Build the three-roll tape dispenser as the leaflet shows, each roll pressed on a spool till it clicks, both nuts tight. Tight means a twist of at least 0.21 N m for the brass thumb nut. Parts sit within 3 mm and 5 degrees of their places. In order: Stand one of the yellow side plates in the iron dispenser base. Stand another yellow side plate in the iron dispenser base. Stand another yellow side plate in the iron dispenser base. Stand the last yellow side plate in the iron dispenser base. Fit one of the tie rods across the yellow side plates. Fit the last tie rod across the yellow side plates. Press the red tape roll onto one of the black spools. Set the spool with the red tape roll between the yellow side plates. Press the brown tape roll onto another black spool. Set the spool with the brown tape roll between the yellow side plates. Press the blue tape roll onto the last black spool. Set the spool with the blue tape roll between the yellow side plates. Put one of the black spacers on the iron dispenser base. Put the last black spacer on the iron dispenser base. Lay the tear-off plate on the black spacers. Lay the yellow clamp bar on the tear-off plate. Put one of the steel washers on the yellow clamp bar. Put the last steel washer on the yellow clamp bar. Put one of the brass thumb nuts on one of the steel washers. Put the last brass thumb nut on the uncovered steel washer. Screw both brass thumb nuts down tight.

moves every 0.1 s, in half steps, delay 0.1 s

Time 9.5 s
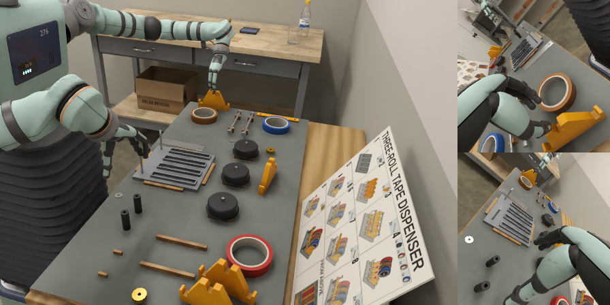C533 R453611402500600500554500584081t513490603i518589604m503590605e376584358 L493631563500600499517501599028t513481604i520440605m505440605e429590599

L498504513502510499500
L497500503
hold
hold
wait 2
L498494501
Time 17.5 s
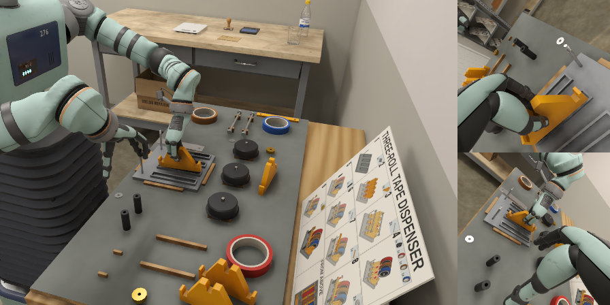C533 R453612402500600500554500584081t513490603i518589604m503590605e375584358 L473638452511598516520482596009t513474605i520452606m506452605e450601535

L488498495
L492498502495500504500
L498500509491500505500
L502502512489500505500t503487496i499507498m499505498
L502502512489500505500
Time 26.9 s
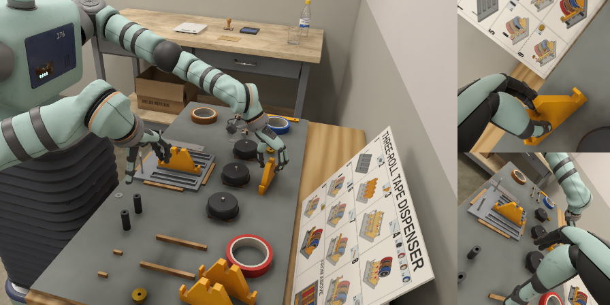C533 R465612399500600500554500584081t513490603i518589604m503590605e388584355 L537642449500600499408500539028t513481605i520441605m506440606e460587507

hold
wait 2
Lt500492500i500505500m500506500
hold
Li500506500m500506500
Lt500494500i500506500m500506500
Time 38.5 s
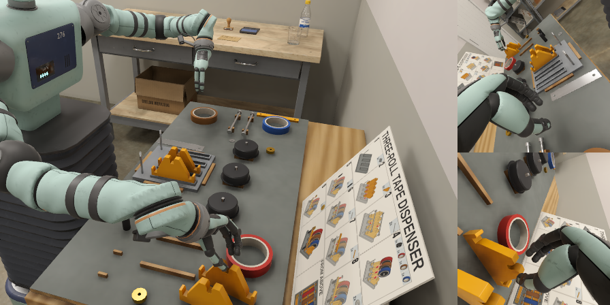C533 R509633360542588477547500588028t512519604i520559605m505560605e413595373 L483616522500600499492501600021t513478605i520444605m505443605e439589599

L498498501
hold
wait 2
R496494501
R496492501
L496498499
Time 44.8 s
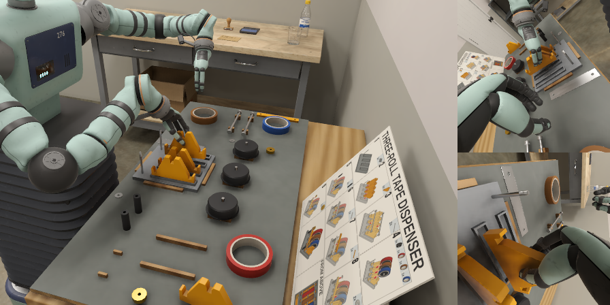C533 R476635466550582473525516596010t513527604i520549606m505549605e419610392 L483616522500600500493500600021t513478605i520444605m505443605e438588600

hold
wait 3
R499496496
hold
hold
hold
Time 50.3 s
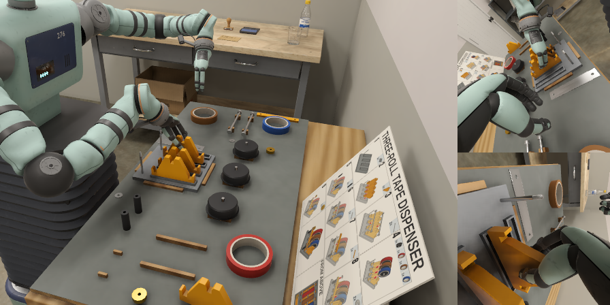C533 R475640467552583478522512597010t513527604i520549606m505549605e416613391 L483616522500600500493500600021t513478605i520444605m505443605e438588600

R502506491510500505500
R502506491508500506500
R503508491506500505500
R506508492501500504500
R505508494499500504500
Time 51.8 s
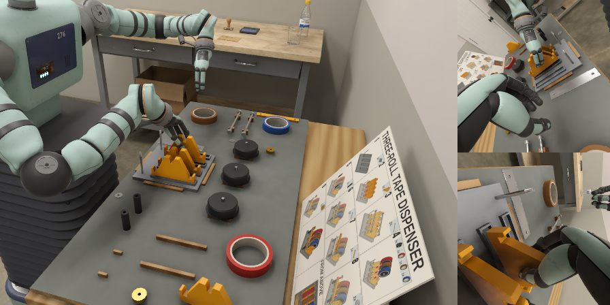C533 R477638466548585480522511597010t512527604i520548605m505549605e418610390 L483616522500600500493500600021t513478605i520444605m505443605e438588600

R499500502482502495500
hold
hold
hold
R496496499505504490500
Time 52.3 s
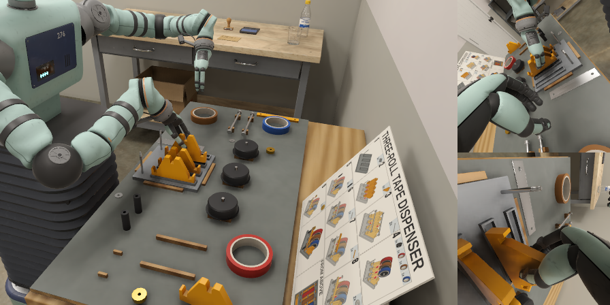C533 R477638466551580468524523594010t512527604i521548605m506549605e421609393 L483616522500600500493500600021t513478605i520444605m505443605e438588600

R492496500509508483500
R492500500507506488500
R496508499
R497506503
R495502506t503513496i498493498
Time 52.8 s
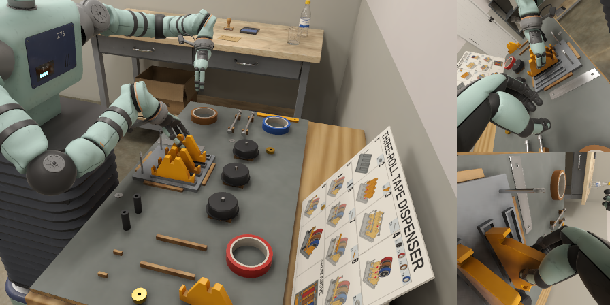C533 R477639467556577469529516594010t512527604i521548605m506549605e418613392 L483616522500600500492500600021t513478605i520444605m505443605e438588600

R494498508
R492498509502500499500
R492500502506500498500
R494500493510500499500
R495500491512500498500
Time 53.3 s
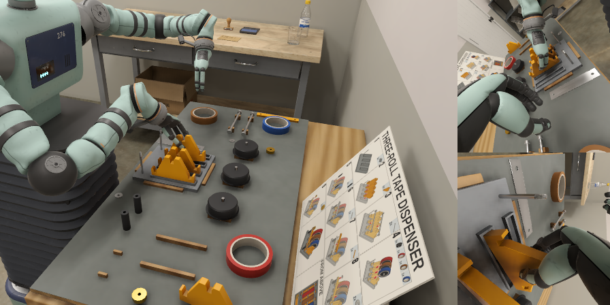C533 R476640468556578471529515595010t512527604i520548606m506549605e417614393 L483616522500600500493500600021t513478605i520444605m505443605e438588600

R497502490512500498500
R497502490511498501500
R498502492509498503500
R498502494510500505500
R500502494510500505500
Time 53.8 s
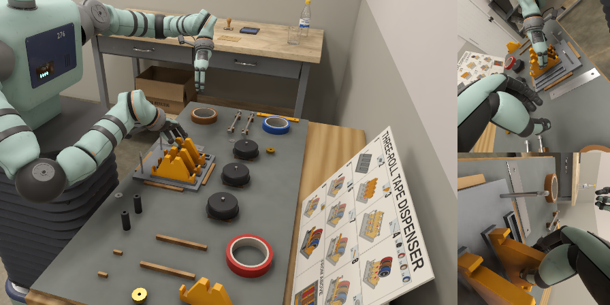C533 R476641466556581479528505596010t512527604i520548606m506549605e413615389 L483616522500600500493500600021t513478605i520444605m505443605e438588600

R500502494506500505500
R500502494501500504500
R499498496501500502500t504513496
hold
hold
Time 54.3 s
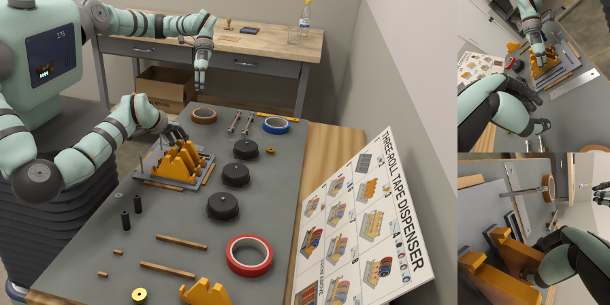C533 R476642466552584483528501596010t512527604i520548606m506549605e412615388 L483616522500600500492500600021t513478605i520444605m505443605e438588600

Rt503510497i499494498m500496499
Rt501503499i500498499m500499499
Rt500499500i500501500m500501500
Rt500499500i500501500
Rt500498500i500502500m500502500
Rt500498500i500502500m500503500
Rt500494500i500507500m500507500
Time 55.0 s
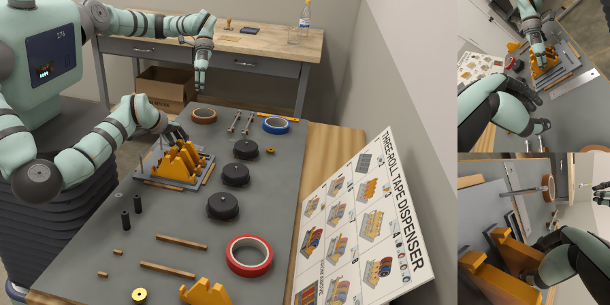C533 R476642465552584483528502596014t512525604i520551606m506551605e412615388 L483616522500600500493500600021t513478605i520444605m505443605e438588600

Rt500494500i499510500m500508500
Ri500508500
Rt501498500
hold
R498498499
R498496499
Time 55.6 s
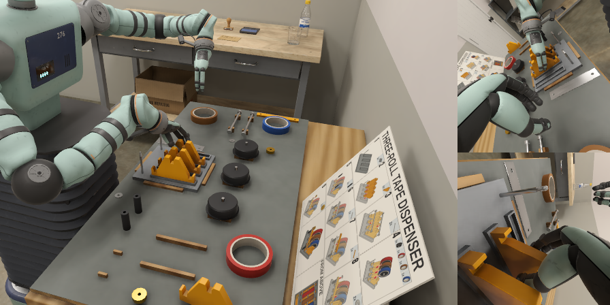C533 R476642465552584483528502596028t513519604i520560606m506560605e412615388 L483616522500600500492500600021t513478605i520444605m505443605e438588600

R498482499
R498466499
R498446501
R500434494
R506448458501502502500e502468472
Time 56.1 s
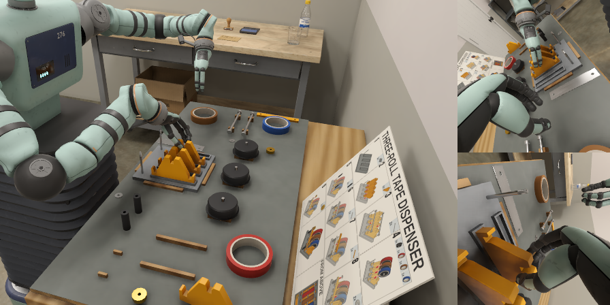C533 R476634465552584483528502596029t513519604i520560606m506560605e415612387 L483616522500600500493500600021t513478605i520444605m505443605e438588600

R516470420e477472451
R519486402501502502500
R521496396501504502500
R521498396501504502500
R521498396
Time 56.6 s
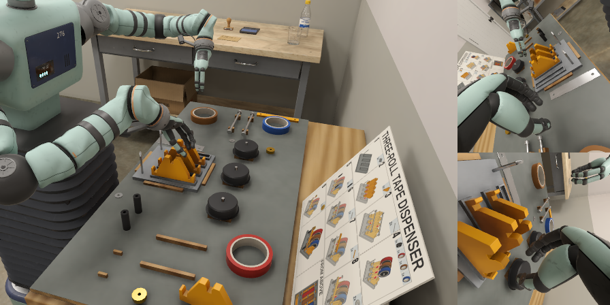C533 R481629442550585482531502595029t513519604i520560606m506560605e409603374 L483616522500600500493500600021t513478605i520444605m505443605e438588600

R521500396501502502500
R523500395501504502500
R521502396501504502500e470486476
R521502396501504502500
R521500396
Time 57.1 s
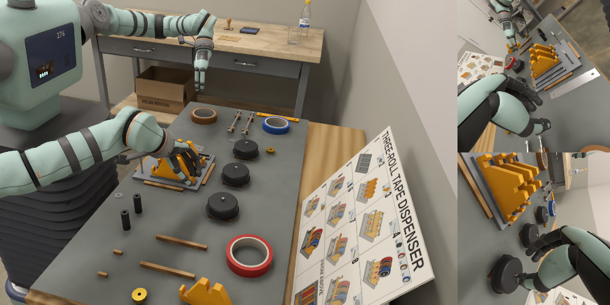C533 R487629414548586482533501594029t513519604i520560606m506560605e398596363 L483616522500600500492500600021t513478605i520444605m505443605e438588600

R521500398500504500500
R521500398501504502500
R520500398501504502500
R520500398500504500500
R521500396500504500500
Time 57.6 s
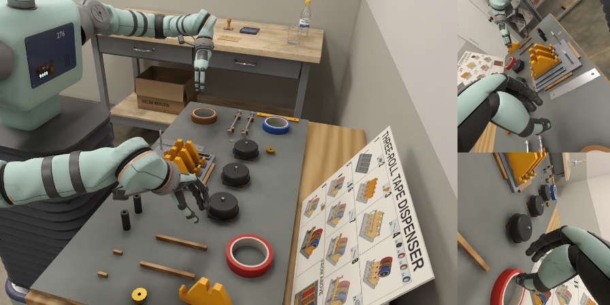C533 R494630385546587482535500593029t513519604i520560606m506560605e395594361 L483616522500600500492500600021t513478605i520444605m505443605e438588600

R521498396501504502500
R521500398499504502500
R521500402499504502500
R519500411
R514508435498504501500
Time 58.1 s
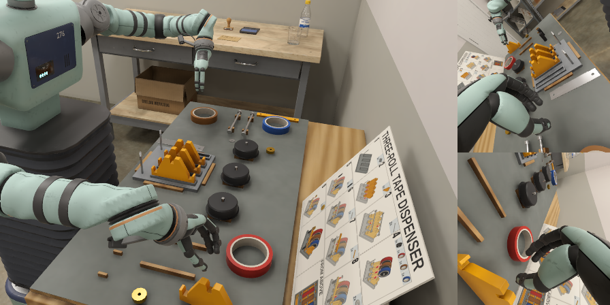C533 R500631356544588482538499593029t513519604i520560606m506560605e404591365 L483616522500600500492500600021t513478605i520444605m505443605e438588600

R507514460
R501508483
hold
hold
hold
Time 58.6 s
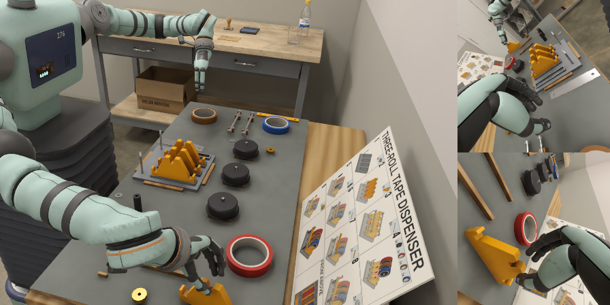C533 R502634348544588481539500592029t513519604i520560606m506560605e413588370 L483616522500600500493500600021t513478605i520444605m505443605e438588600

hold
hold
R497496503
R495496506
hold
hold
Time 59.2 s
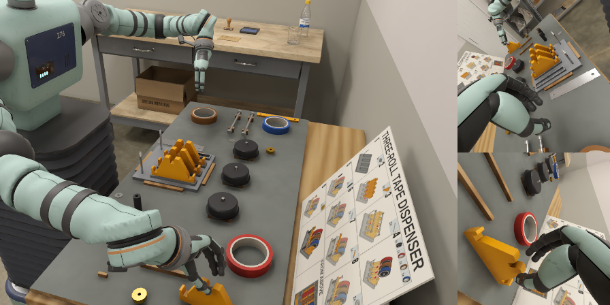C533 R502634349544588481539500592029t513519604i520560606m506560605e412588370 L483616522500600500493500600021t513478605i520444605m505443605e438588600

hold
R495510504
R493526504
R493534504500498500500
R495534504
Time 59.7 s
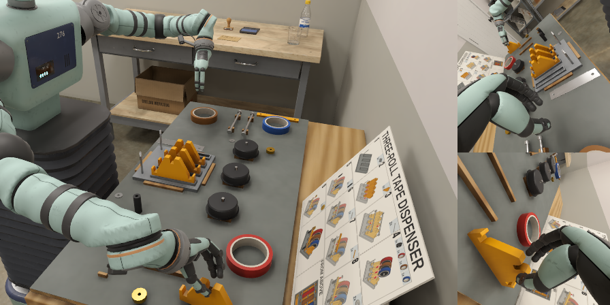C533 R501637349544588481539500592029t513519604i520560606m506560605e412590370 L483616522500600500492500600021t513478605i520444605m505443605e438588600

R495526504
R496518501
R497508503
hold
hold
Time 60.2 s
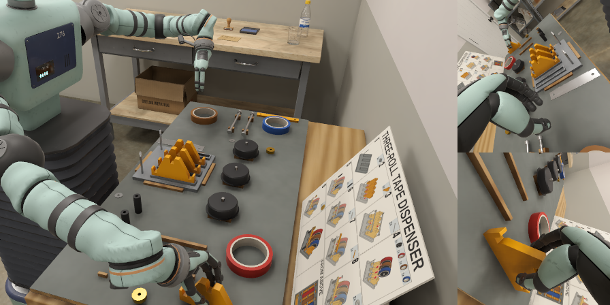C533 R501644349544588482538500592029t513519604i520560606m506560605e415592373 L483616522500600500493500600021t513478605i520444605m505443605e438588600

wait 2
Rt500503500i500496499m500498500
Rt500506500i500493499m500495500
Ri500494500
Rt500505500i500496500m500495500
Rt500504500i500496500m500495500
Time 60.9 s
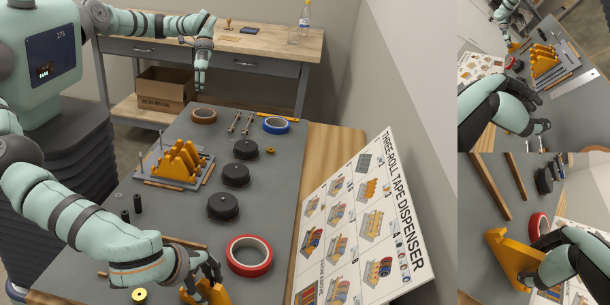C533 R501644349544588481538500592020t513523604i520555605m506556605e414592373 L483616522500600500493500600021t513478605i520444605m505443605e438588600

Rt500503500i500495500m500495500
Rt500504500i500495500m500495500
Rt500502500i500495500m500495500
Ri499499500m500499500
Rt500507498i499497499m499498499
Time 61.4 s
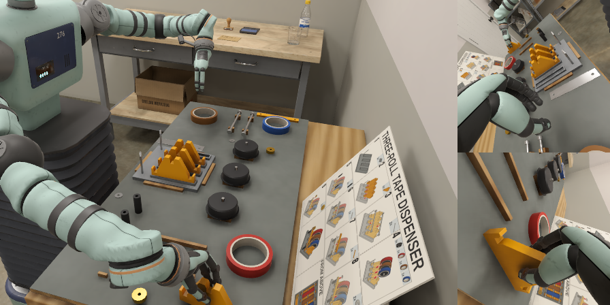C533 R501644350544588481538500592011t513526605i521550606m506550606e414592373 L483616522500600500493500600021t513478605i520444605m505443605e438588600

Rt501512496i499496498m499497498
Rt501513495i499494497m499495497
Rt501513496i499493498m500494497
hold
R496492501
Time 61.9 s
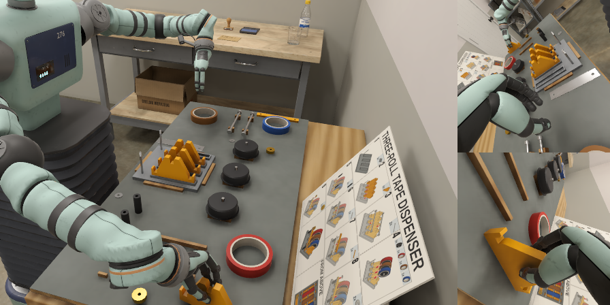C533 R501644349544588481538500592010t513528604i520550605m505550605e414592373 L483616522500600500493500600021t513478605i520444605m505443605e438588600

R496478501
R495462506
R492454528
R487452554
R482460579498498499500e447504464
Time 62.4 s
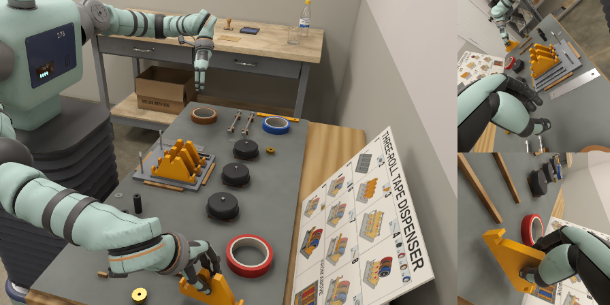C533 R501638352544588481539501592009t513528604i520549606m506550605e409592369 L483616522500600500493500600021t513478605i520444605m505443605e438588600

R481468596496496499500
R479474604498494499500
R479474604498494501500
R480474602498496501500
R480472602498496499500
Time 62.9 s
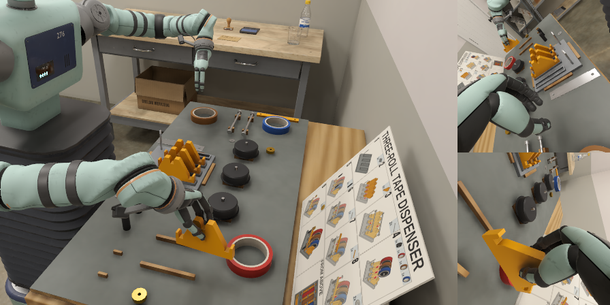C533 R496629377545587479536504593009t513528604i520549606m506550605e398592361 L483616522500600500493500600021t513478605i520444605m505443605e438588600

R480472602498496499500
R481472604498496501500
R481472604498494501500
R480474602498494499500
R482474599498496499500
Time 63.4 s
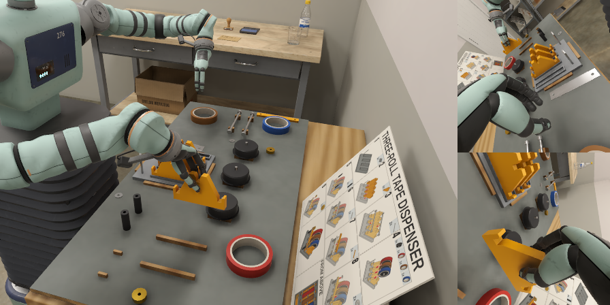C533 R491623405546586477533507594009t513528604i520549606m506550605e400589362 L483616522500600500493500600021t513478605i520444605m505443605e438588600

R482472601498496499500
R480474602498496499500
R479480602498496499500
R480486602498496499500
R480490602496496499500
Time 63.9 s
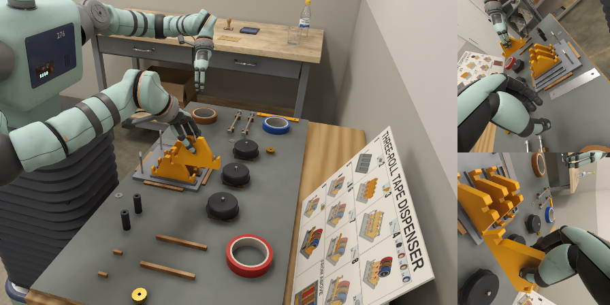C533 R486617433548584476530510595009t513528604i520549606m506550605e411588369 L483616522500600500493500600021t513478605i520444605m505443605e438588600

R479492604496496499500
R479494602498496499500
R479496602498496499500
R480502600498496499500
R483522589498496499500
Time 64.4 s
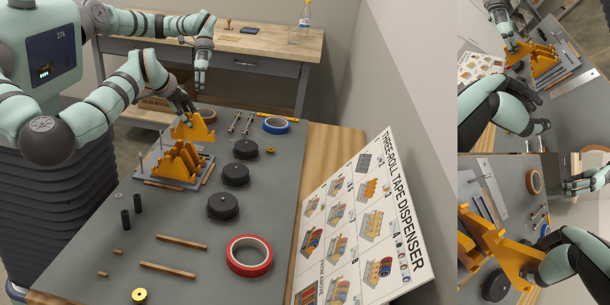C533 R482616462549583474527514595009t513528604i520549606m506550605e427588385 L483616522500600500493500600021t513478605i520444605m505443605e438588600

R486546571
R489562541500498500500e498552536
R493568511
R495556497
R497536497
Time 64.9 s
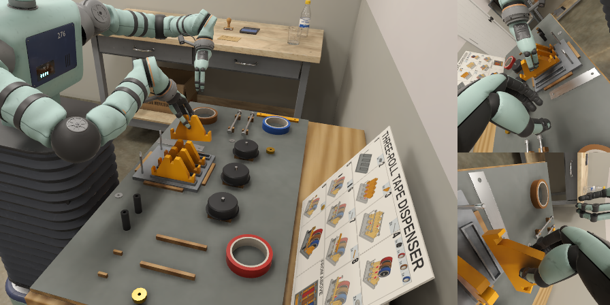C533 R479629478550583474525515596009t513528604i520549606m506550605e430597398 L483616523500600500493500600021t513478605i520444605m505443605e438588600

R498516499
R498504499
hold
hold
hold
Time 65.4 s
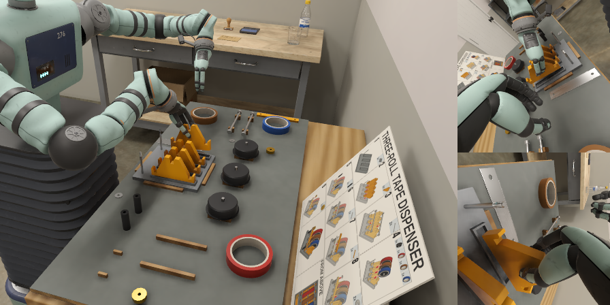C533 R479635477550583474525515596009t513528604i520549606m506550605e428601398 L483616522500600500492500600021t513478605i520444605m505443605e438588600

hold
R497496497
R498496494
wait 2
Rt502512496i498493497m499494498
hold
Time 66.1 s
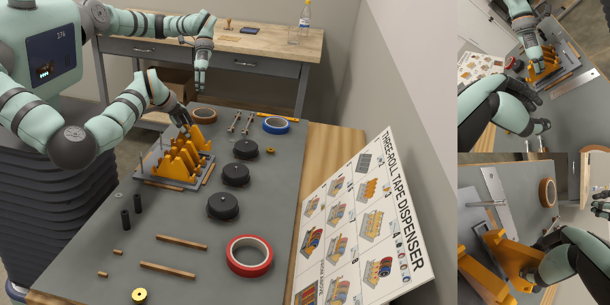C533 R479635477550583474525515596009t513528604i520549606m506550605e428601398 L483616522500600500493500600021t513478605i520444605m505443605e438588600

R498502501501500502500
R499510502504500505500
R501514502506502505500
R498512501503500503500
R496508501
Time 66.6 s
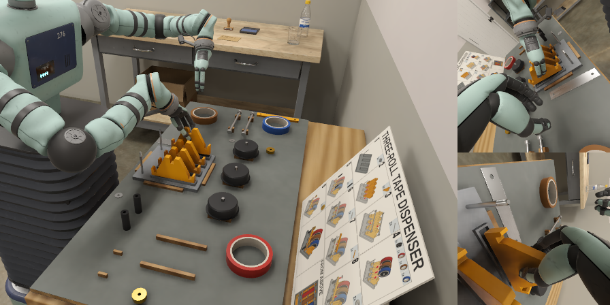C533 R480638477547585476525514596009t513528604i520550605m505549605e428602398 L483616522500600500492500600021t513478605i520444605m505443605e438588600

R495502504500500500500
R494498508
R493498511
R493500504504500499500
R494500495508500500500
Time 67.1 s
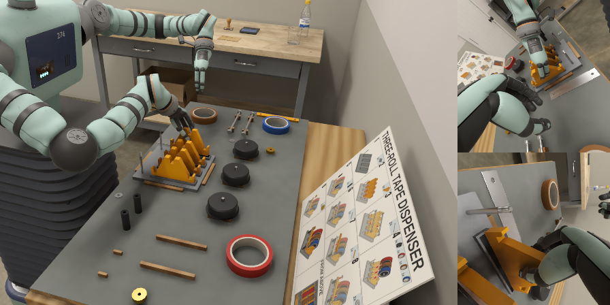C533 R479639479547585476525513596009t513528604i520549605m505549605e428603399 L483616522500600500493500600021t513478605i520444605m505443605e438588600

R495500491510500499500
R495502489512498498500
R497504490513498500500t500512496m500495498
R500506492509500503500
R500508492507500504500
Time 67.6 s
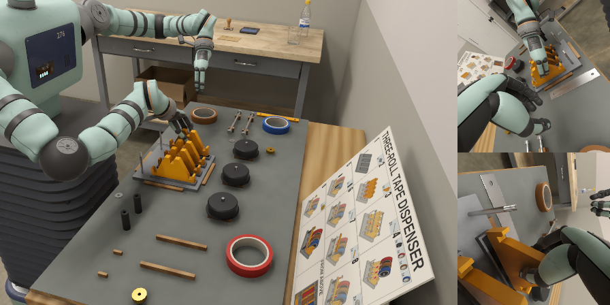C533 R478640478547587485524503597009t513527604i519549605m505549605e424606395 L483616522500600500493500600021t513478605i520444605m505443605e438588600

R502508491509500503500
R503510491507500504500
R503512491504500505500
R504510493502500506500
hold
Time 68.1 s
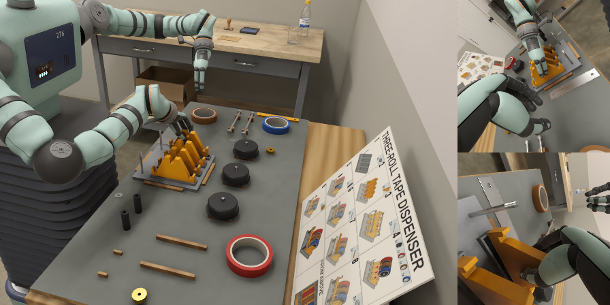C533 R478640477544589491524498597009t512527604i519549605m505549605e423606393 L483616522500600500493500600021t513478605i520444605m505443605e438588600

hold
hold
R501492498498500501500
R503478497496500499500
R504480499487498498500
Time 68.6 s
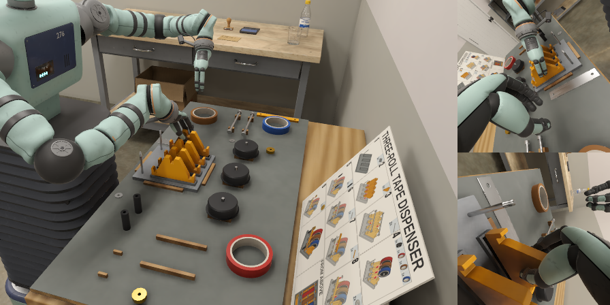C533 R479639477543590490524499597010t512527604i520549605m505549605e423606393 L483616522500600500492500600021t513478605i520444605m505443605e438588600

R501488502479498498500t502513496
R499496504474498497500
R499498502474498497500
R499498502480498498500
R500498500485498498500
